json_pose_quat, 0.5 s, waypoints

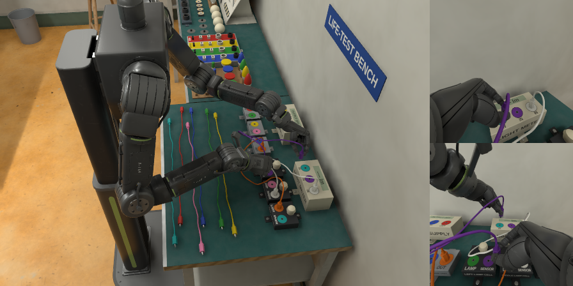R 417 -97 121, 22 57 -79, 95 -32 4, 2, tips 15 29 104, 14 50 106, 5 38 53, -8 36 47, -19 35 43. L 545 -96 151, 2 -60 -80, -100 1 -3, 2, tips 13 -30 104, 14 -50 105, 5 -38 53, -8 -36 47, -18 -35 42. Base. Camera 157 -894 1050, 8 70 -71, 99 -12 0
{"right": {"position": [0.417, -0.097, 0.121], "rotation": [0.172, -0.765, -0.558, -0.272], "gripper": 0.002, "thumb": [0.015, 0.029, 0.104], "index": [0.014, 0.050, 0.106], "middle": [0.005, 0.038, 0.053], "ring": [-0.008, 0.036, 0.047], "little": [-0.019, 0.035, 0.043]}, "left": {"position": [0.545, -0.096, 0.151], "rotation": [0.214, 0.664, -0.677, 0.236], "gripper": 0.002, "thumb": [0.013, -0.030, 0.104], "index": [0.014, -0.050, 0.105], "middle": [0.005, -0.038, 0.053], "ring": [-0.008, -0.036, 0.047], "little": [-0.018, -0.035, 0.042]}, "base": [0.000, 0.000, 0.000]}

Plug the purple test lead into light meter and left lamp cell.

{"right": {"position": [0.430, -0.072, 0.069], "rotation": [0.202, -0.766, -0.539, -0.286], "gripper": 0.000, "thumb": [0.016, 0.052, 0.094], "index": [0.018, 0.025, 0.094], "middle": [0.005, 0.037, 0.053], "ring": [-0.008, 0.036, 0.046], "little": [-0.018, 0.035, 0.043]}, "left": {"position": [0.573, -0.142, 0.107], "rotation": [0.247, 0.664, -0.662, 0.246], "gripper": 0.000, "thumb": [0.015, -0.052, 0.094], "index": [0.017, -0.027, 0.094], "middle": [0.005, -0.038, 0.052], "ring": [-0.009, -0.036, 0.046], "little": [-0.018, -0.035, 0.043]}}
